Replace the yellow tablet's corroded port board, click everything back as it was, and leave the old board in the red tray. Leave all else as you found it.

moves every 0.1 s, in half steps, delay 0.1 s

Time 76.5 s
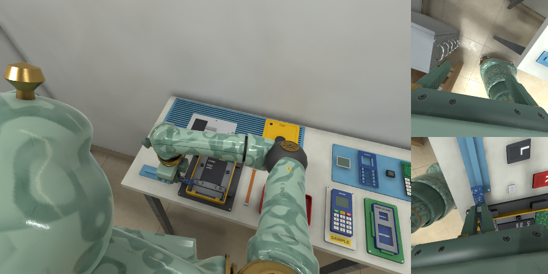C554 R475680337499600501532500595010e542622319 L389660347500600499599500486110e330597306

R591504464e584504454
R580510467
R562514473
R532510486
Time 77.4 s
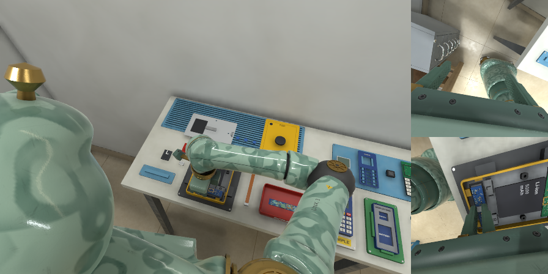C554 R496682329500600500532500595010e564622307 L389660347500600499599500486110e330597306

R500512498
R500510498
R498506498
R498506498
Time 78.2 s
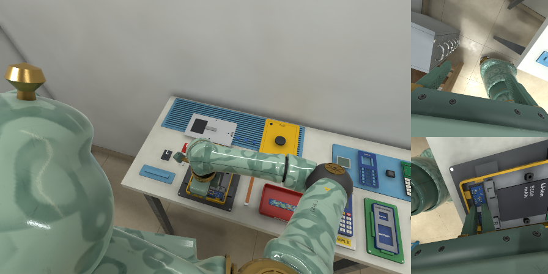C554 R495685329500600500531500595010e564624306 L389660347500600499599500486110e330597306

R500500500500500500500
hold
R500500498
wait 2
R500482500
R498468504500500500537
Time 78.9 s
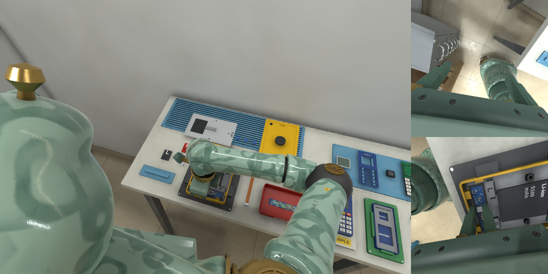C554 R495686329500600500531500595014e564625306 L389660347500600499599500486110e330597306

R487468525
R476480552
R464488580
R456492596
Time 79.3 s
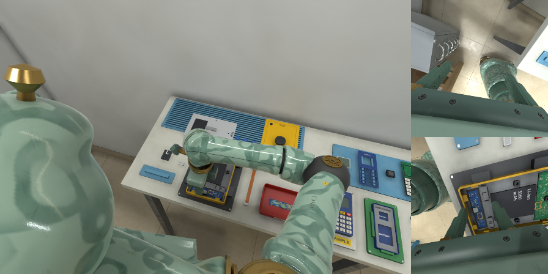C554 R493680335500600500531500595051e560621310 L389660347500600499599500486110e330597306

R454496601
R456502601
R454508601
R456514598
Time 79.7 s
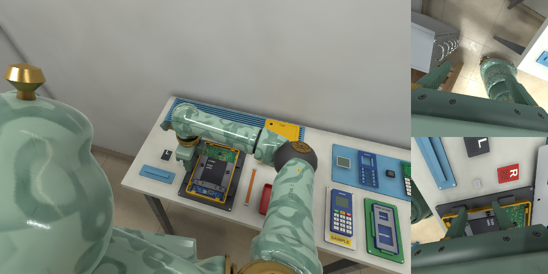C554 R483679356500600499531501595051e545620319 L389660347500600499599500486110e330597306

R462524580
R473530559
R486520531
hold
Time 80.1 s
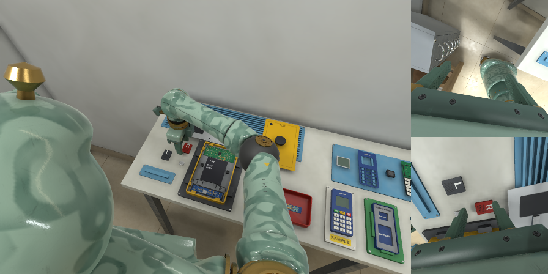C554 R475684373500600498531502595051e526622323 L389660347500600499599500486110e330597306

hold
R502500500
hold
hold
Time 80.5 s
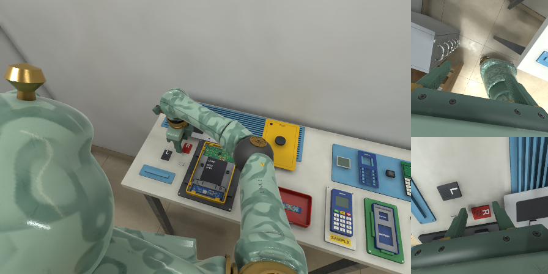C554 R475685375500600499531501595051e524622323 L389660347500600499599500486110e330597306

R500508498
R500516498502502500500
R500516500
R500512500
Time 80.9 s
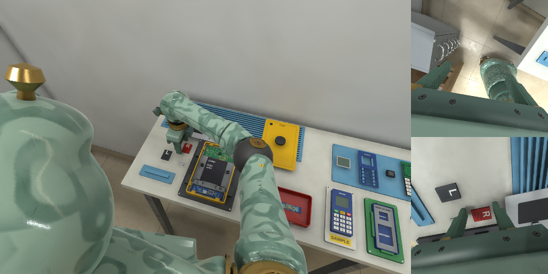C554 R475687375500600500532500595051e524623323 L389660347500600499599500486110e330597306

hold
hold
R500498500500500500485
hold
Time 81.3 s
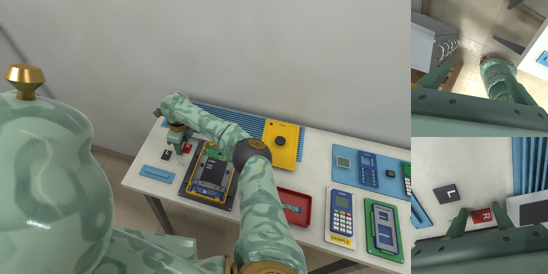C554 R475689375500600500532500595051e524624322 L389660347500600499599500486110e330597306

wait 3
R500498498500500500495
hold
hold
R502498500
R502494500
R500492500
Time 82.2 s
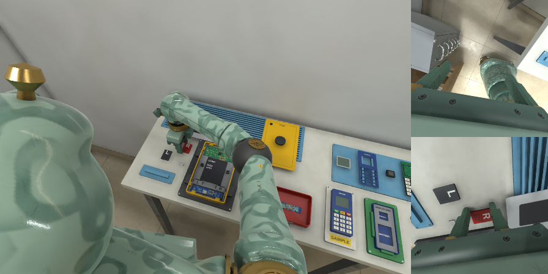C554 R475688375500600500532500595039e524624322 L389660347500600499599500486110e330597306

R500488496
R513480479
R525474463
R537474442
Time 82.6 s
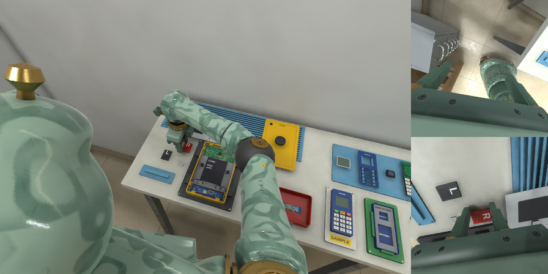C554 R476686373500600501532499595039e527623322 L389660347500600499599500486110e330597306

R547478427
R552482420
R552488418
R552494418
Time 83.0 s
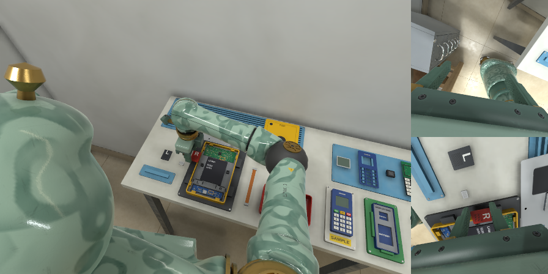C554 R485681359500600501532499595039e545622318 L389660347500600499599500486110e330597306

R552496418
R552500416e568504454
R550504419
R544510431
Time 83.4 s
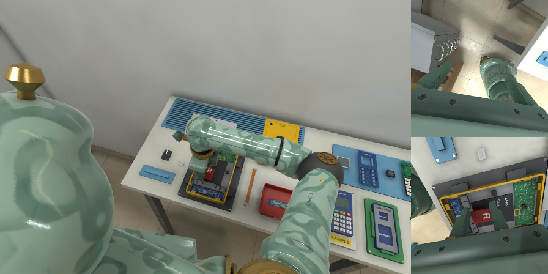C554 R496680342500600501532499595039e561621310 L389660347500600499599500486110e330597306

R535512446
R518510470
R507504489498498500500
hold
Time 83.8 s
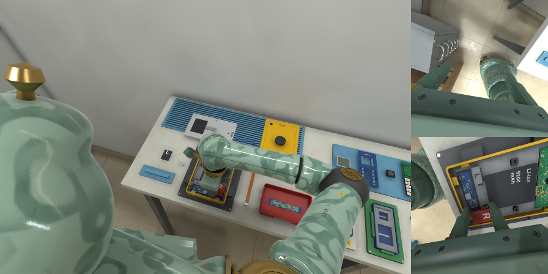C554 R503682331500600501532499595039e569622302 L389660347500600499599500486110e330597306

hold
hold
R498504500
R498510500
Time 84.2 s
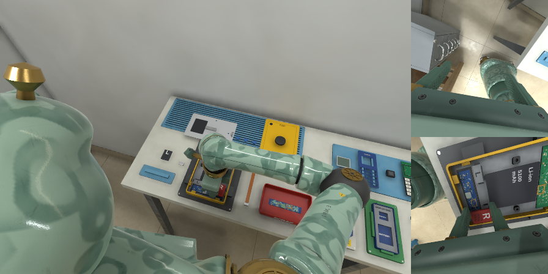C554 R503682331500600500531500595039e569622302 L389660347500600499599500486110e330597306

R500510498
R500506496
R500504496
R500504498
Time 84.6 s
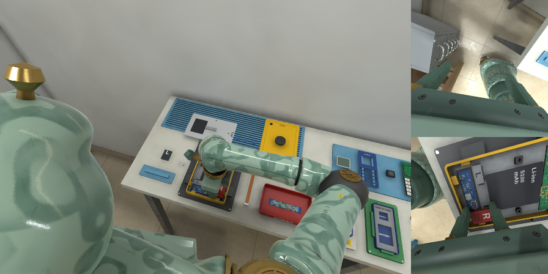C554 R503684330500600500531500595039e569623302 L389660347500600499599500486110e330597306

R500504500
R500502500500500500510
R500500500500500500504
hold
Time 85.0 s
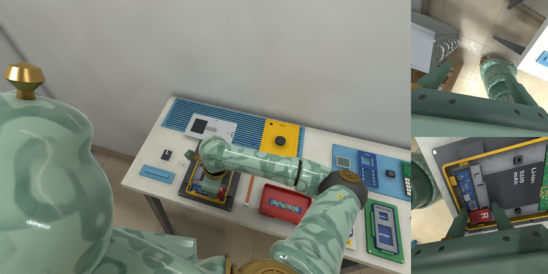C554 R504685331500600500531500595049e569624301 L389660347500600499599500486110e330597306

hold
R498500498
hold
hold
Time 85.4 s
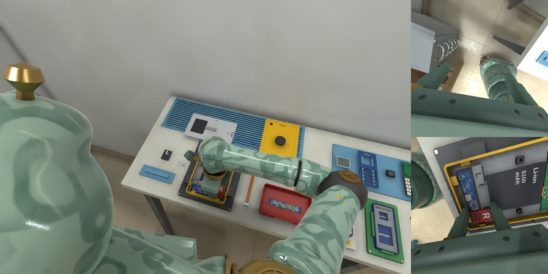C554 R503685330500600500531500595043e569624301 L389660347500600499599500486110e330597306

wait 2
R500484498
R498472502500500500508
R482470516
R464480532
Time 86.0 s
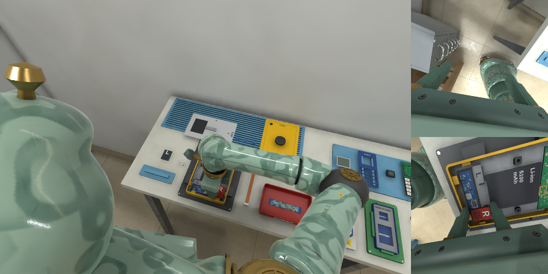C554 R503682330500600500531500595049e569622302 L389660347500600499599500486110e330597306

R446488548
R435492557
R430496562
R430498562
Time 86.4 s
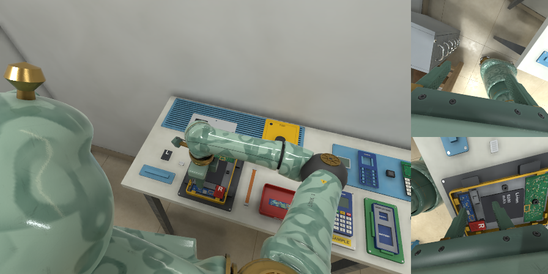C554 R492679340500600499531501595051e558621311 L389660347500600499599500486110e330597306

R430502562
R430504564
R430508562
R432514560
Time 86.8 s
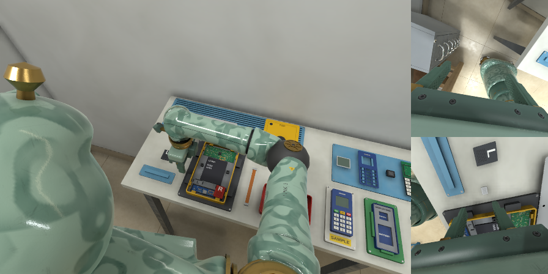C554 R477680353500600499531501595051e541621320 L389660347500600499599500486110e330597306

R446524548
R460528535
R480518520
hold
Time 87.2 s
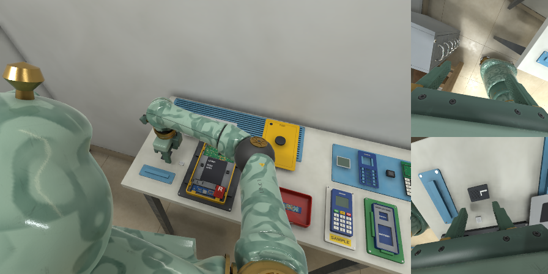C554 R466684364500600499531501595051e524623323 L389660347500600499599500486110e330597306

hold
hold
R500508500502500500500
R500518498
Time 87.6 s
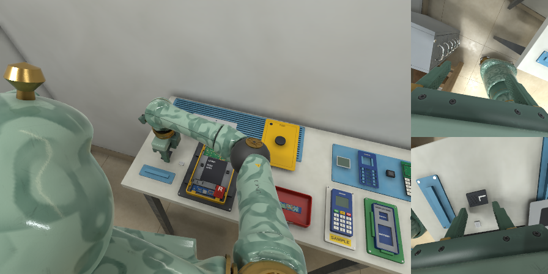C554 R465685365500600499531501595051e523623323 L389660347500600499599500486110e330597306

R500516498
R500510500
hold
hold
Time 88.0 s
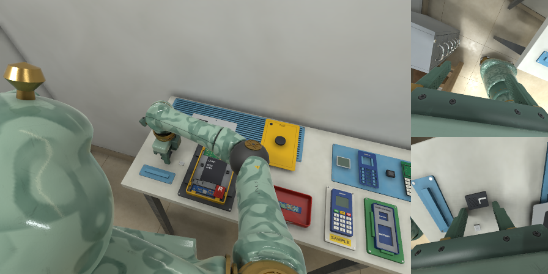C554 R465688365500600500531500595051e522625322 L389660347500600499599500486110e330597306

R500500498500500500485
hold
hold
hold
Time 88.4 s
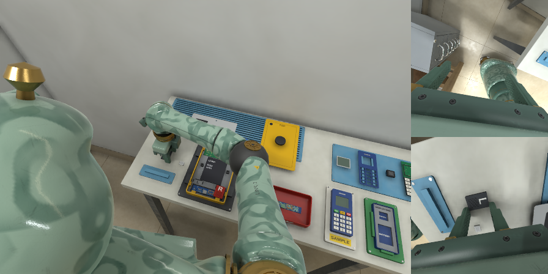C554 R465689365500600500531500595039e522625322 L389660347500600499599500486110e330597306

hold
R500500500500500500495
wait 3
R500496498
R500494498
R500492500
R502488498
